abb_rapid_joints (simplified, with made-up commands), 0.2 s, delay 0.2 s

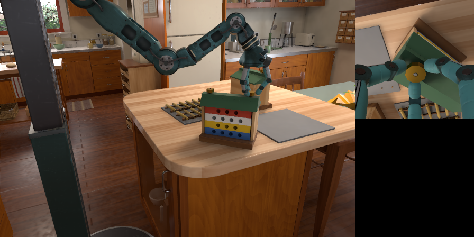R joints 25 41 83 -11 -85 -166, 575 -253 1122, 0 0 -100, -75 66 0, 29, tips 0 -22 151, 21 12 151, -20 11 151. Torso joints 834. Base. Camera -23 -971 1377, 36 86 -37, 92 -40 -3
MoveAbsJ [24.9,41.4,82.6,-10.8,-85.4,-166.3], v10, fine, tool0;
g_MoveTo 29.3;
Set_thumb [0.0,-22.3,150.9];
Set_index [20.6,11.9,151.5];
Set_middle [-19.7,11.4,151.3];
Set_torso [834.4];
Set_base [0.0,0.0,0.0];

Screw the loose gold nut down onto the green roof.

MoveAbsJ [25.3,40.9,83.2,-8.9,-84.9,-168.5], v40, fine, tool0;
g_MoveTo 34.0;
Set_thumb [0.0,-25.5,152.5];
Set_index [22.0,13.1,152.5];
Set_middle [-22.0,12.8,152.3];
